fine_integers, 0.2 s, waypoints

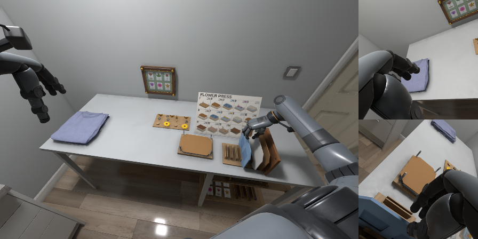R 422 -572 196, -1 -1 -100, 54 84 -1, 15, tips 16 31 124, 25 62 124, 6 62 125, -13 40 67. L 497 162 577, 0 0 -100, -100 0 0, 96, tips 17 13 122, 29 -106 123, 6 -107 125, -18 -107 121. Base. Head -22 43. Camera 127 -30 775, 67 -27 -69, -37 -93 0
42168,-57237,19572,-8775,-30085,142,1489,1643,3095,12362,2490,6233,12446,560,6235,12468,-1311,4030,6658,49725,16227,57727,22214,-22209,-2,9600,1686,1266,12195,2906,-10599,12348,560,-10691,12459,-1799,-10701,12100,0,0,0,-3815,7571

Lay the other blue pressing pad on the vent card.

42179,-57248,18254,-8767,-30088,159,1494,1660,3168,12364,2481,6239,12444,560,6241,12465,-1317,4029,6668,49720,16176,57738,22212,-22209,2,9600,1685,1263,12196,2906,-10598,12349,560,-10690,12459,-1799,-10702,12099,1,0,0,-3816,7571
